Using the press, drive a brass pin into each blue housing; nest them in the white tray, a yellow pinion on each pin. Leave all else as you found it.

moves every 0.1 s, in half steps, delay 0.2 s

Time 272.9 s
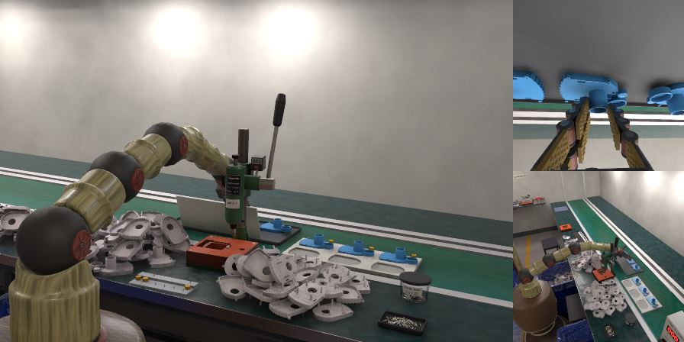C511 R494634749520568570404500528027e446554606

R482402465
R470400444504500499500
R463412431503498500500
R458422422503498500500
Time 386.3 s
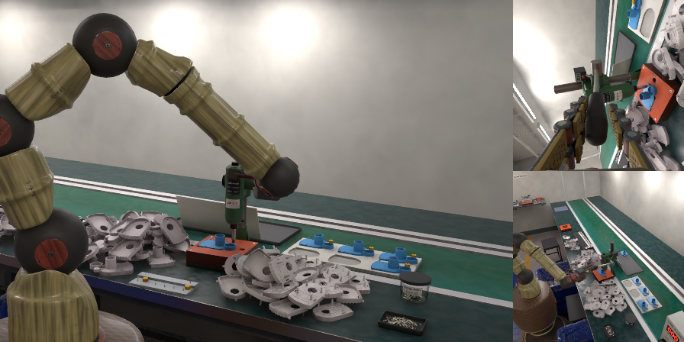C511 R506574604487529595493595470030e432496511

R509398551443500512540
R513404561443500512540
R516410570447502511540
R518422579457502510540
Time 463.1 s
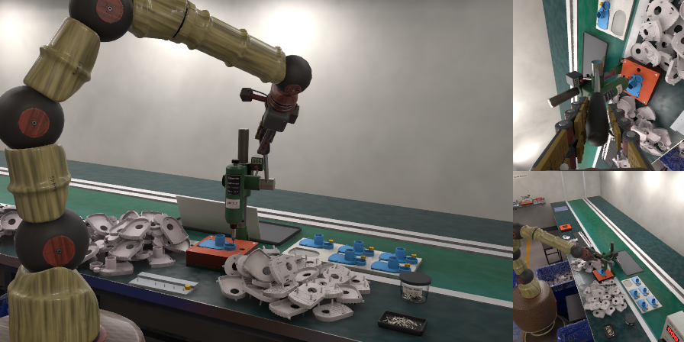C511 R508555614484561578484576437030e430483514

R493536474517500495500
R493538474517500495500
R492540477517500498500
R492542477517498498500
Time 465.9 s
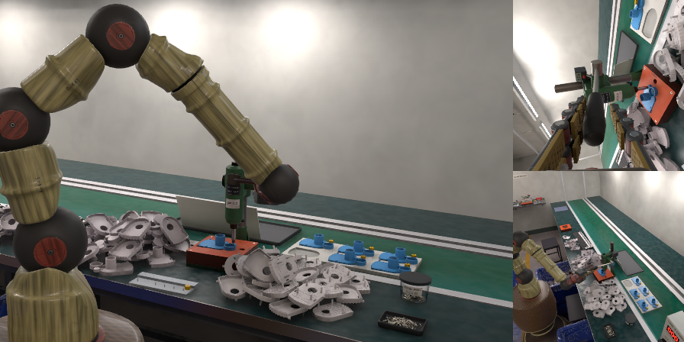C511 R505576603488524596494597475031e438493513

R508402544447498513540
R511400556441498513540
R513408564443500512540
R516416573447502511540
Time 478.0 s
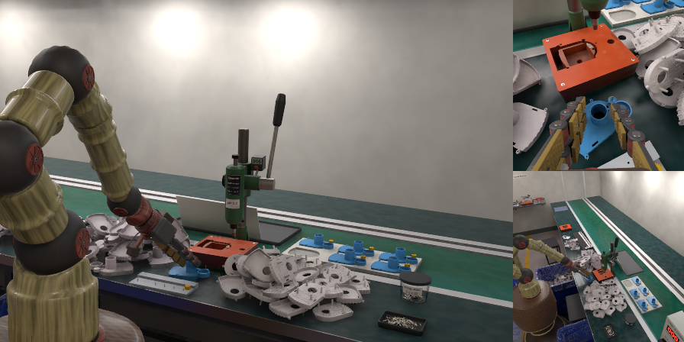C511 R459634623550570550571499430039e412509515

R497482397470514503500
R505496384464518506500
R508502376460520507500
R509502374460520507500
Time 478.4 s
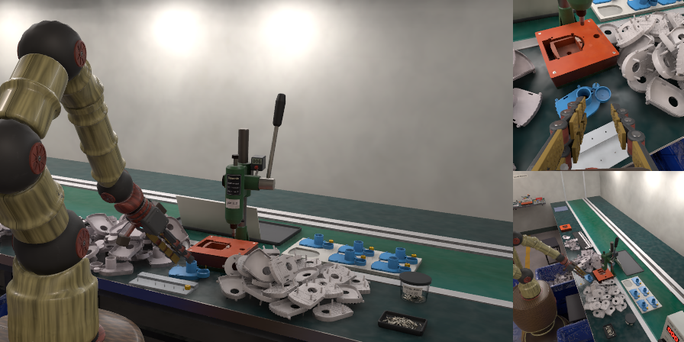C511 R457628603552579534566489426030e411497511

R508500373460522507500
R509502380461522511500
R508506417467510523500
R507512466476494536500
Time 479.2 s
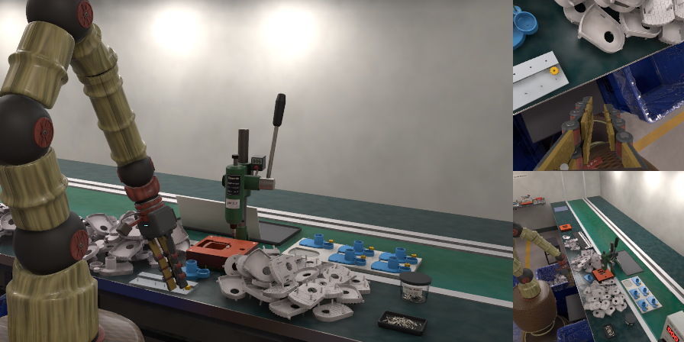C511 R459631580529596501568480430018e417484520

R517502571521480511500
R514500547517488506500
R506498521
hold
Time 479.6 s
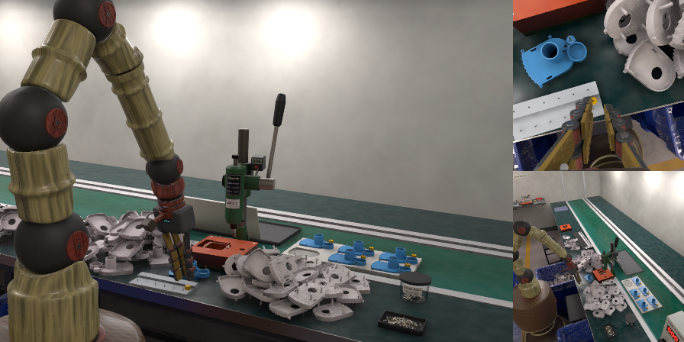C511 R463633598516597518581498441018e423484528

R501496499501498499500
R500498497
hold
R500504497
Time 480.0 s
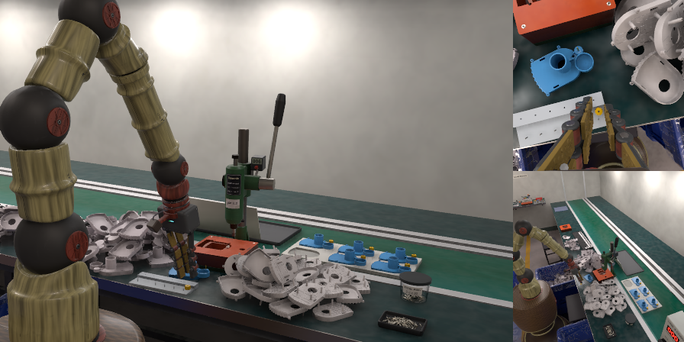C511 R463633600515597521582500443018e423484528

R500514497
R500522497
R500522500
R501518499
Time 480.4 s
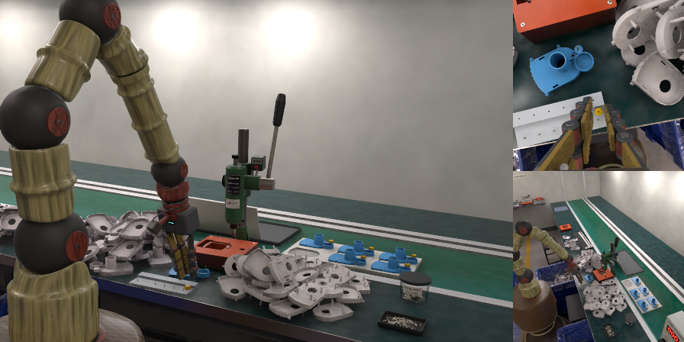C511 R463635600515597521582500443018e424485530

R500516497
R500510497
hold
hold
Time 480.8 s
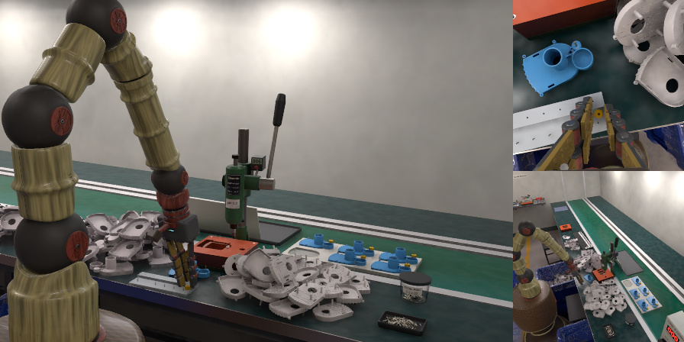C511 R463640600515597521582500443018e425487533

R501496499501500501483
hold
hold
R500498497
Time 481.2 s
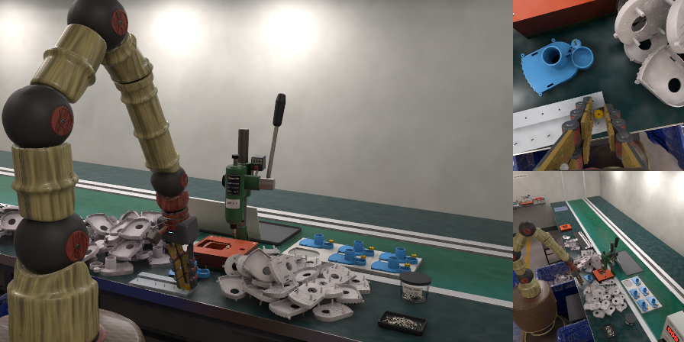C511 R463640600514597522582501443018e426487533

hold
hold
hold
hold
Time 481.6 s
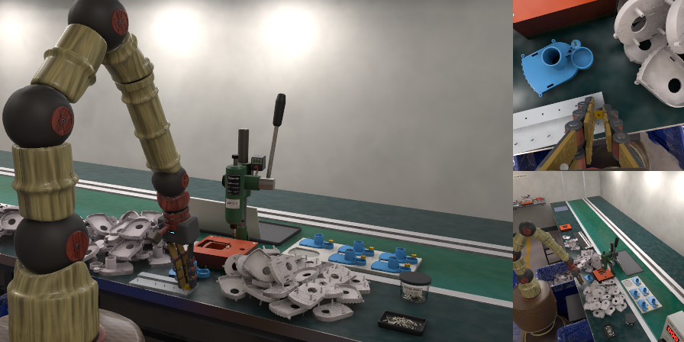C511 R463640600514597522582501443012e426487533

hold
hold
R500476497
R501454501500504500500
R508440517499518501500
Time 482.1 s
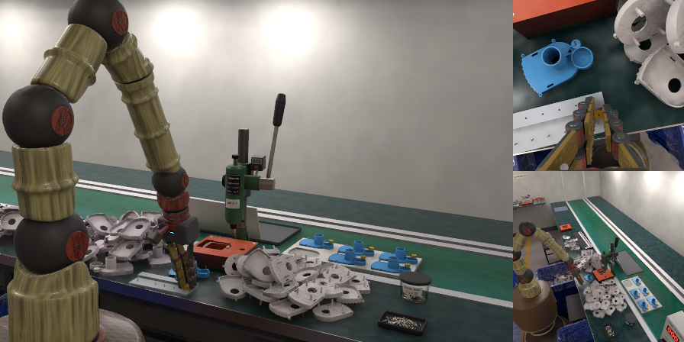C511 R463639600514597522582501443011e425486532

R514446536497536503500
R522466556497554503500
R523486566497566503500
R526498569497570500500
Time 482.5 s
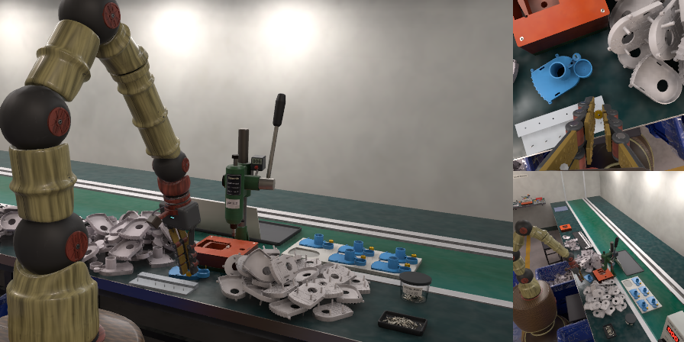C511 R465629605516597518571501430011e423485532

R524496567500570497500
R522496562503566494500
R519496553503558494500
R516504537504540496500
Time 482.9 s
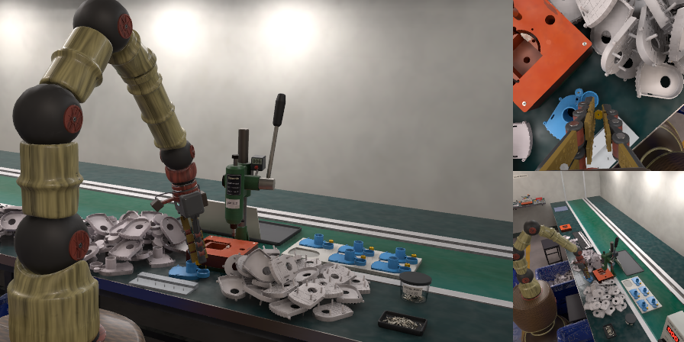C511 R470629619522597506531499405011e426490545

R512510522503524497500
R505510506
R500502500501504499500
hold
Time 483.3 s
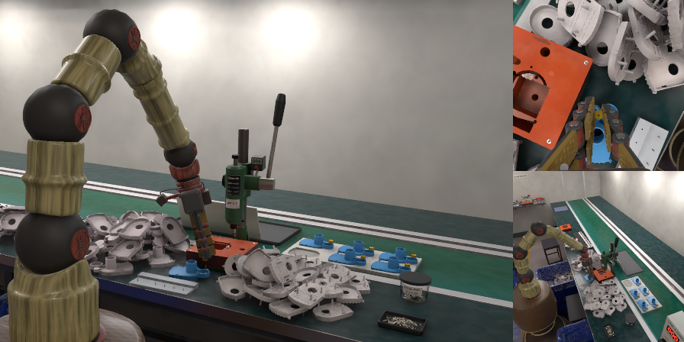C511 R473631626526597501505500400011e428494552

hold
hold
R503506500
R506514503
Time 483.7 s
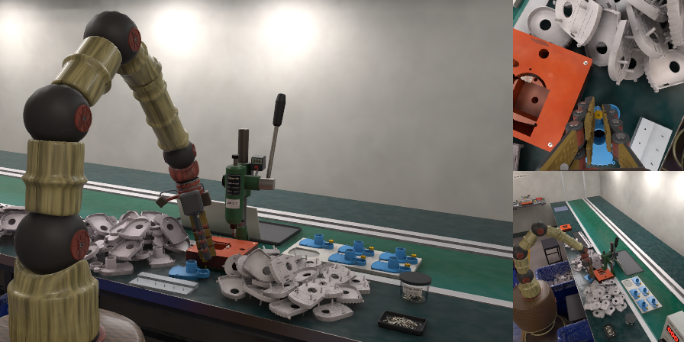C511 R472631626526596501504500400011e428494552

R504516502
R503510500
R500508497
R499506496
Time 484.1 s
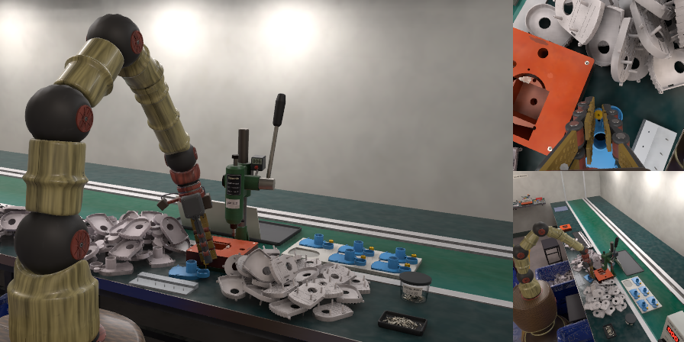C511 R473634627526597501504500400011e429495554

R499506496
hold
hold
R500498497
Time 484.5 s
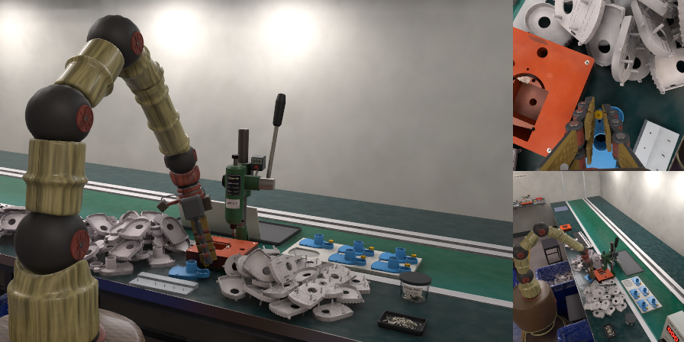C511 R473634627526596502504501400011e429496554

R499490496
R502488496
R502490496
hold
hold
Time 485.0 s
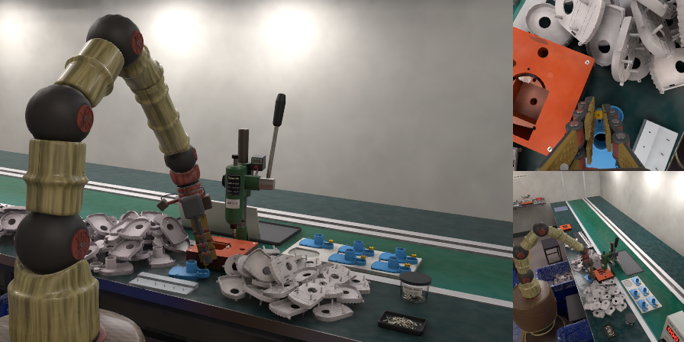C511 R473633627526597502504500400011e428495554

R500502497
R500506497
R500508497
R500506500
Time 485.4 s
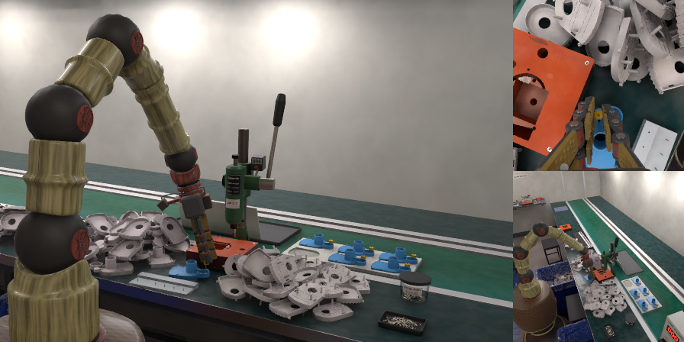C511 R473634627526597501504500400011e428495554

R500504497
hold
hold
hold
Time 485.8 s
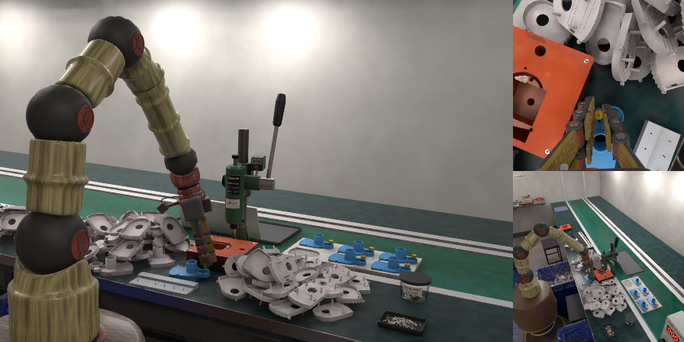C511 R473635627526597501504500400011e429496555

R501502499499500501500
R501508499499500501510
R501508499500500500506
hold
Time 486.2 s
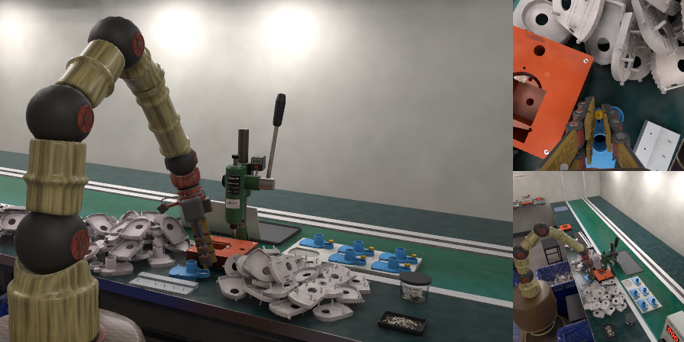C511 R473636627526597501504500400011e429497556

hold
hold
hold
hold
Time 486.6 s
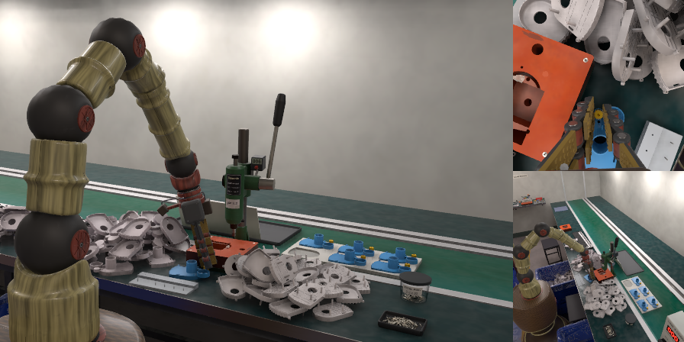C511 R473637627526597501504500400018e429497556

hold
R500480497
R499462496499496501527
R496452490490484507500
R494458481480470511500
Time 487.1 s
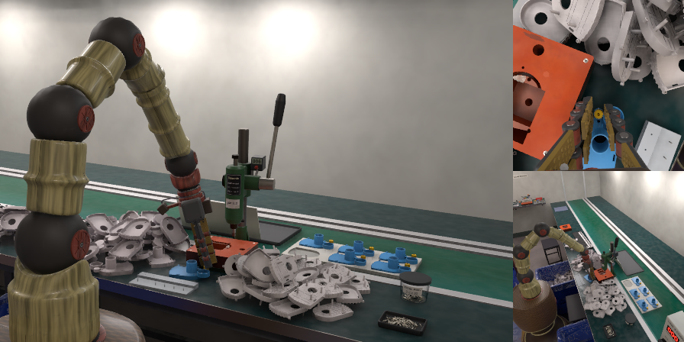C511 R473633627526597501505500400017e428495554

R492466477471456516500
R488470473465448521500
R487474471466444526500
R487474474472442529500
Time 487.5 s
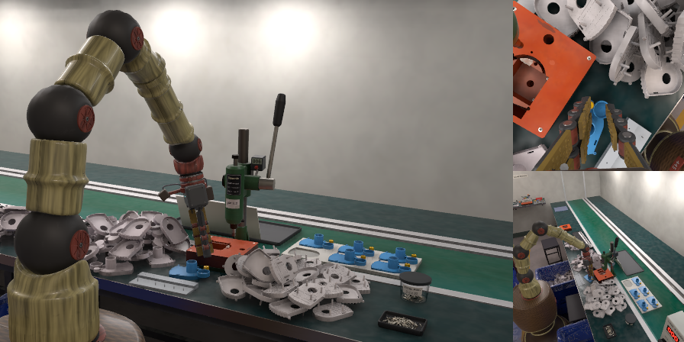C511 R471626623517598490533484407030e429493554

R487478477480438532500
R487480482487438533500
R488486490499438534500
R487490498507438534500
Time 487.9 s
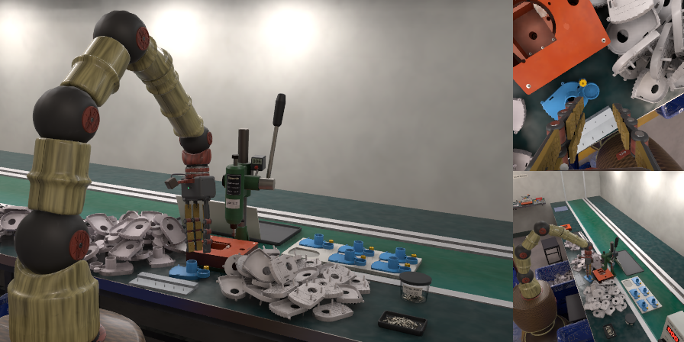C511 R468622619503598480572483432044e432493555

R489494500516438532500
R489494502523440528500
R489496502532442522500
R490498501539444516500
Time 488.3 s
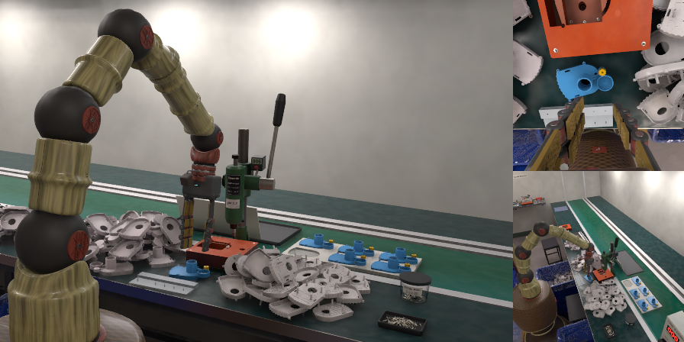C511 R466621619490599488595506469044e434492552

R493498501548450505500
R494498500554456496500
R494500497554464491500
R497500497551472488500
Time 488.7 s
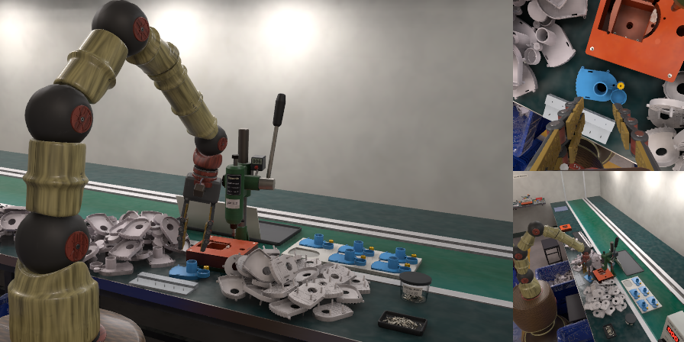C511 R464621620485598514599514507044e432488540

R500500497539482489500
R502498496526490490500
hold
R500498500506498497500
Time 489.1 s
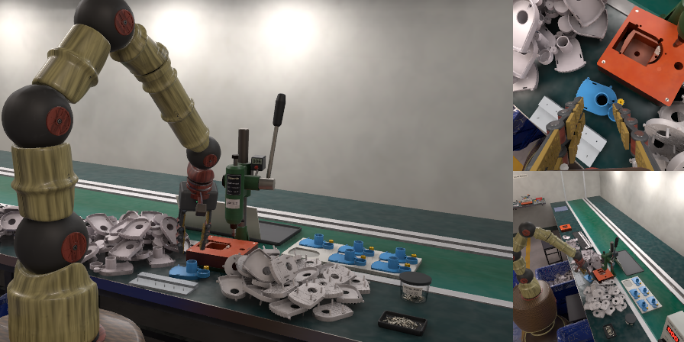C511 R464622620490591540597500524044e428487530

R500496500
hold
hold
R500498497
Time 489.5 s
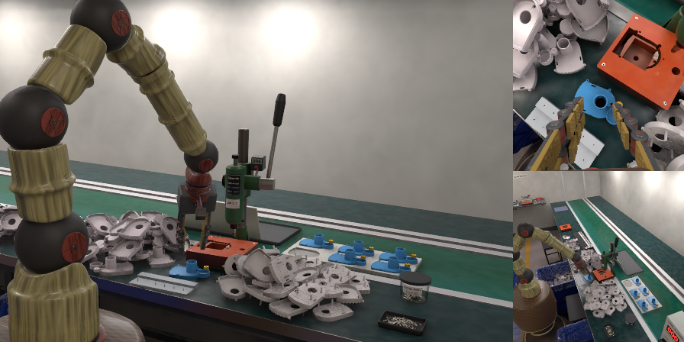C511 R463622620490591541597500525044e428487529

hold
R499500499
hold
hold
hold
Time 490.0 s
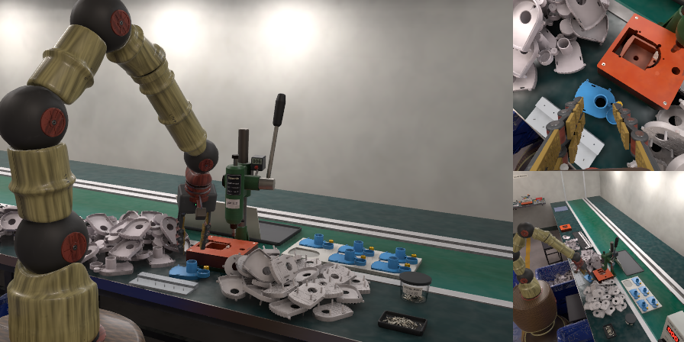C511 R463622620490591541597500525044e428487529

R501514507
R501534516
R501550521
R498552521
R498542518
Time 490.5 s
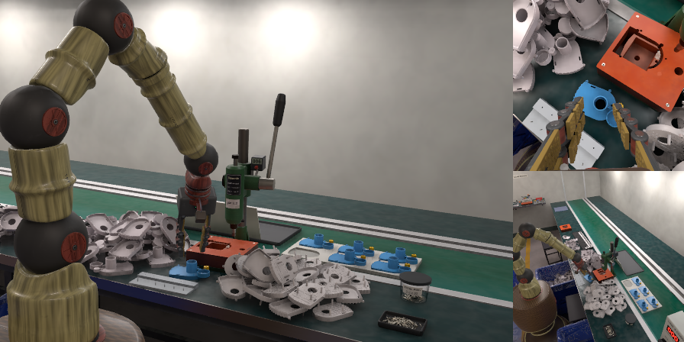C511 R463627622490591540597500525044e431490534

R497530511501500501500
R500512506
hold
hold
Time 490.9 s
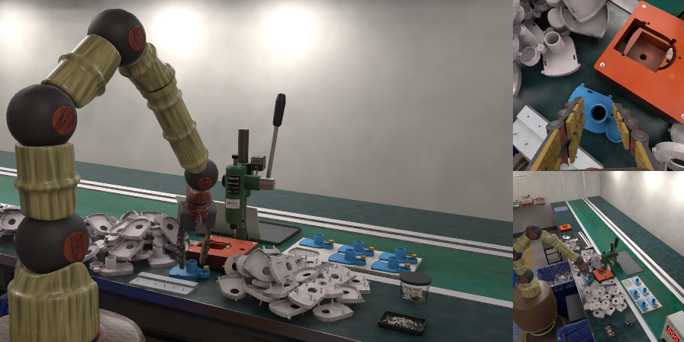C511 R463635626489591540597501525044e433494540

R499496499500500500472
R499498499
hold
hold
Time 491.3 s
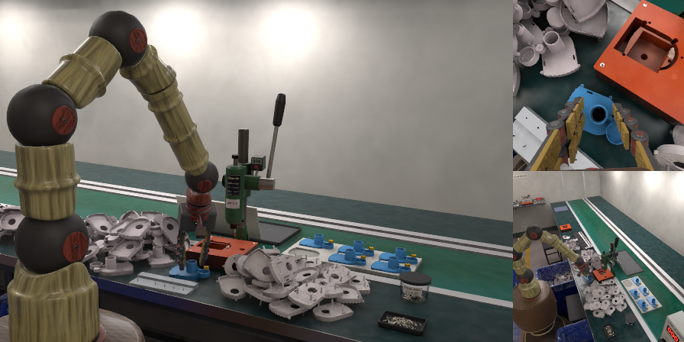C511 R463636626489591541597501525044e433494540

hold
hold
hold
hold
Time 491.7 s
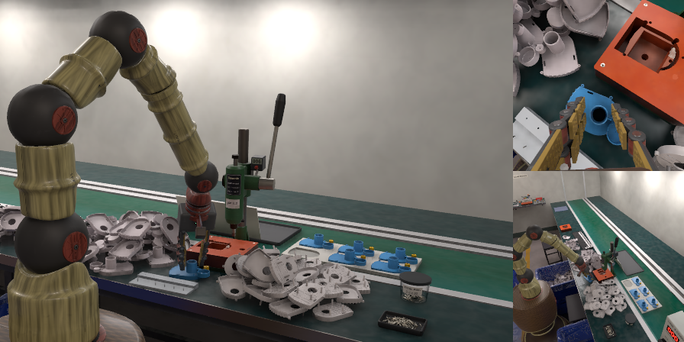C511 R463636626489591541597501525033e433495540

hold
hold
hold
hold
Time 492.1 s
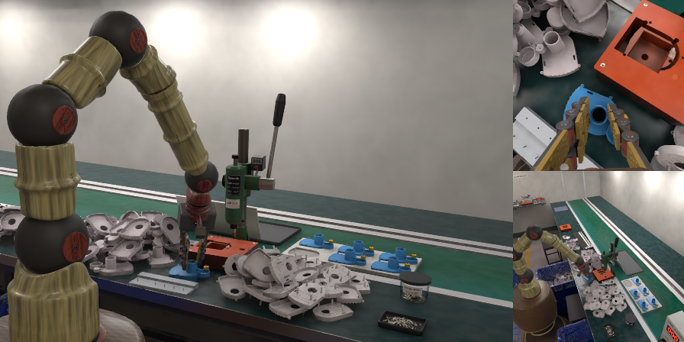C511 R463636626489591541597501525028e433495540

R500474497
R502448496501500499500
R505414490500502494500
R508396482502506490500
R514382474502510485500
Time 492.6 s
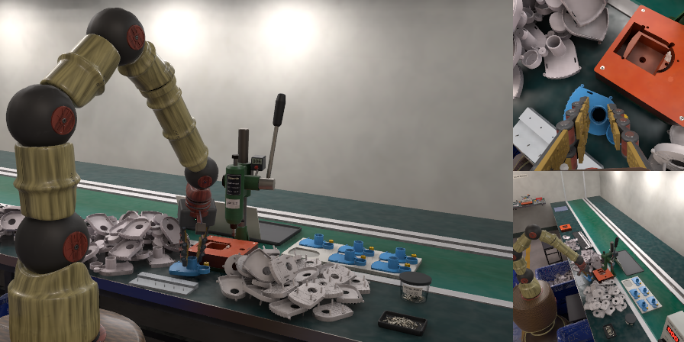C511 R463627625491591541597499524028e430490535

R518382467502514479500
R524384467501516477500
R532390470502518479500
R553398481503518483500
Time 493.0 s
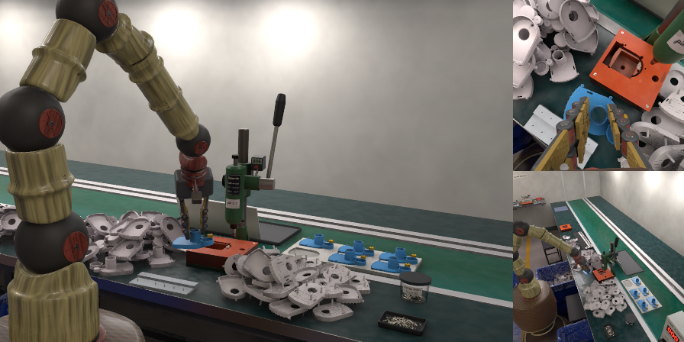C511 R466607620504590543598488517028e419481517

R575412493506518489500
R596434509510516496500
R607458524511512500500
R612478533513508505500
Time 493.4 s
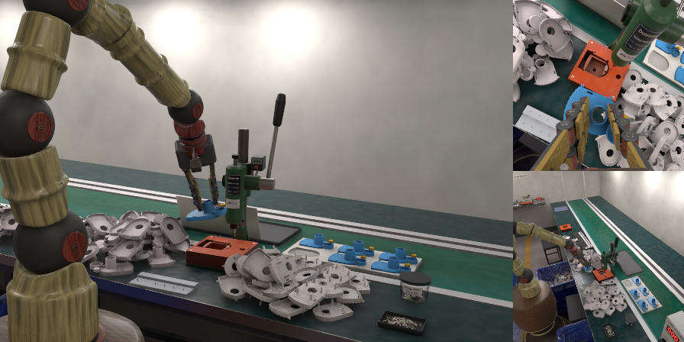C511 R477588618518588545597478505028e415478511

R612490538512506508500
R610500543512506508500
R606508549510504507500
R598520556507502507500
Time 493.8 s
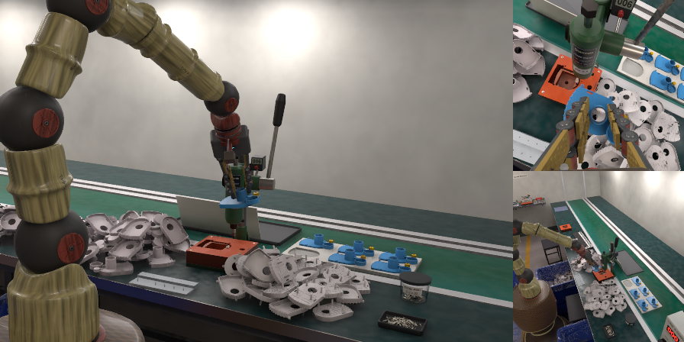C511 R499584625516585550598483498028e427481522

R592532562505502509500
R584544564501502507500
R574554568498500507500
R562562570495500507500
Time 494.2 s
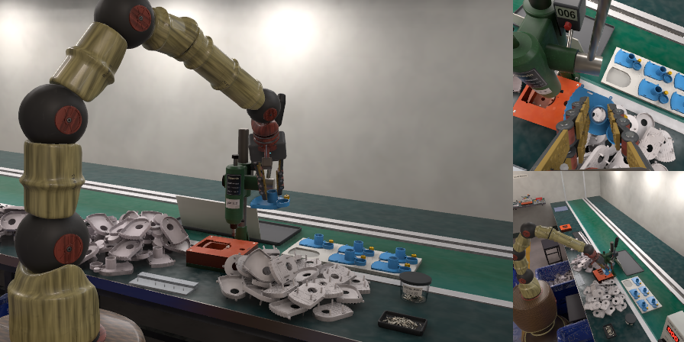C511 R522591638511584553599490496028e445489536

R557568573494500508500
R552570574493500507500
R551572573491500505500
R549572574491500505500
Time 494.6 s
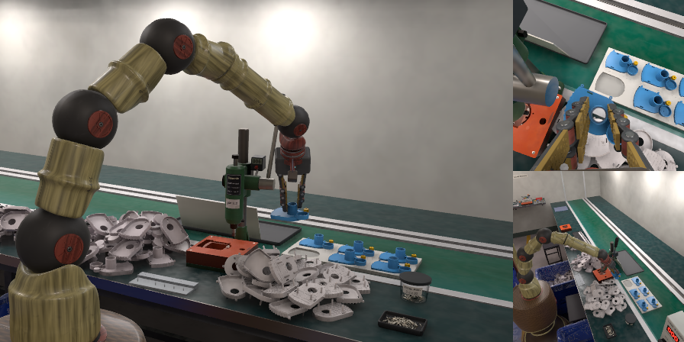C511 R533602651506587549600495497028e461503553

R547572571493500507500
R537576558494500505500
R527574544497500503500
R512558525
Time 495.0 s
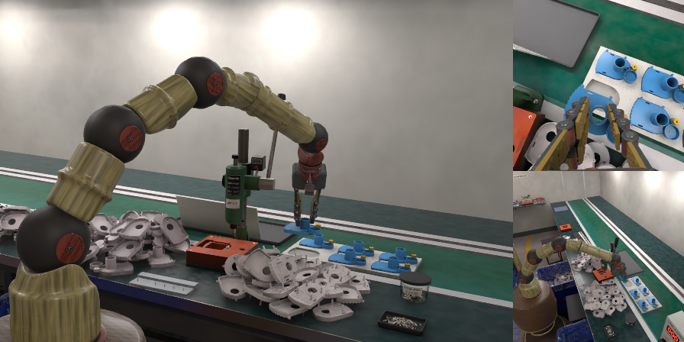C511 R544618665500590543600501497028e474522567

R501540510
R496518501
hold
hold
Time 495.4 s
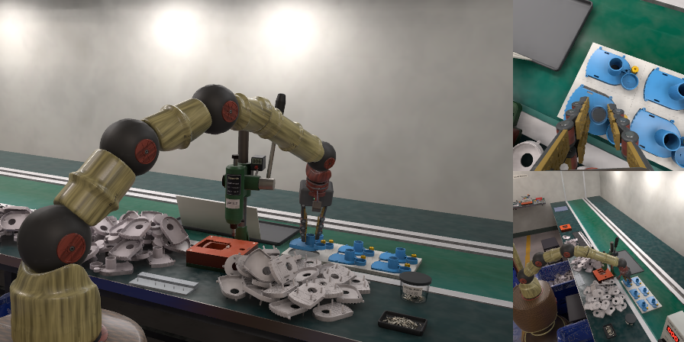C511 R547629670500590543600501497028e477530571

hold
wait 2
R494494500
hold
hold
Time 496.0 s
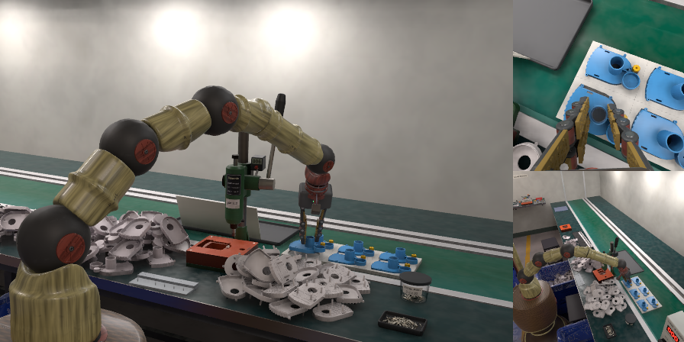C511 R547630670500590543600501498028e477530571

hold
R497504503494500500500
R498512507492502500500
R497518511492502500500
R500512511494500500500
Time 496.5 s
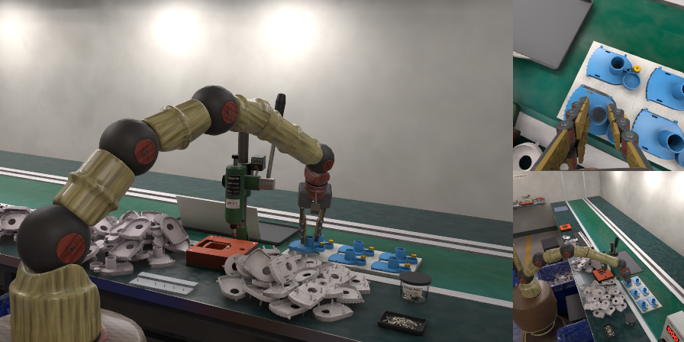C511 R547630671500591540600501497028e477532573

R498504510
R498500507
R499500501504500499500
R499500496507500499500
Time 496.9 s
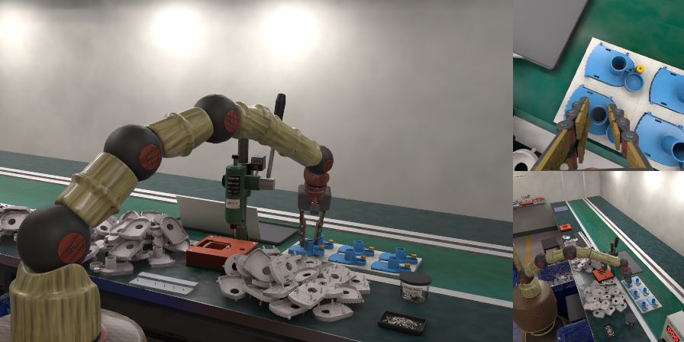C511 R547634673500593537600502497028e478535576

R497504494509500498500
R497504494507500499500
hold
hold
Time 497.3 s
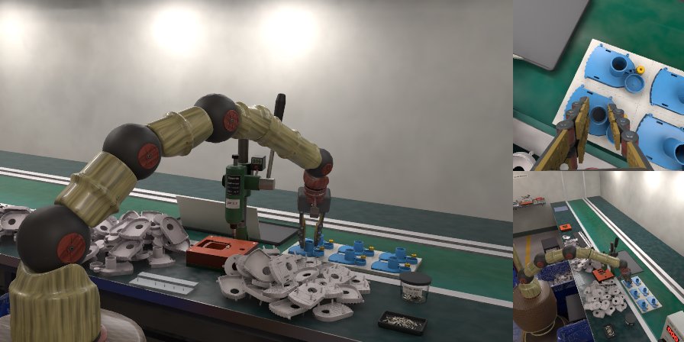C511 R547635673501591541600501497028e478534574

hold
R496498498500500500510
hold
hold
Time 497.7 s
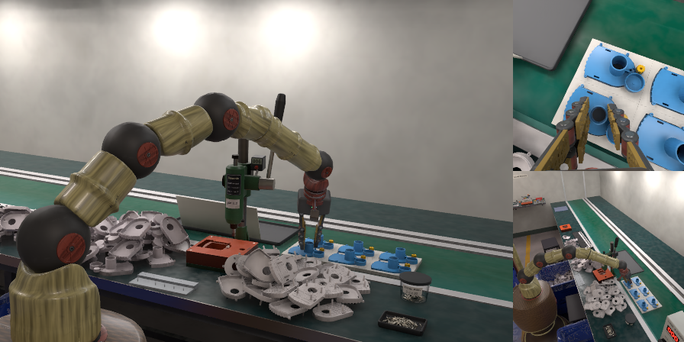C511 R547635673501591542600501497028e478534574

hold
hold
R499494499
hold
R499494499
